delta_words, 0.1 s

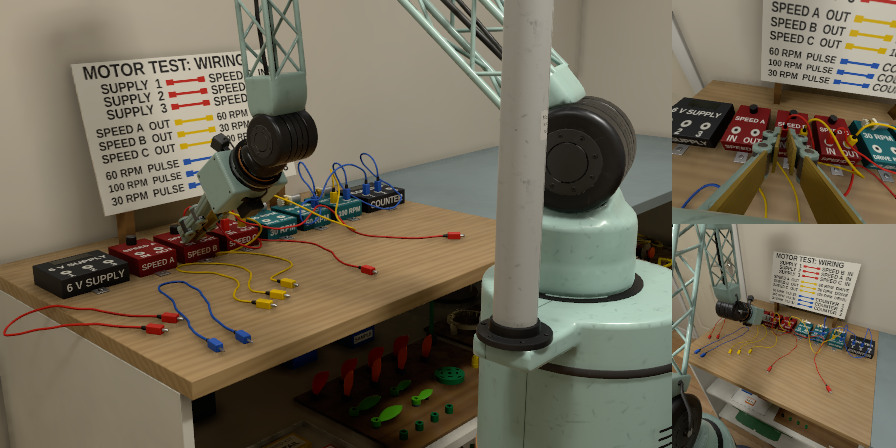R -277 423 1475, -56 60 57, 72 0 70, 12. Camera 489, -1 27 96, 100 2 0

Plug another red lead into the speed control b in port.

R down 6 tipright 1 close 12
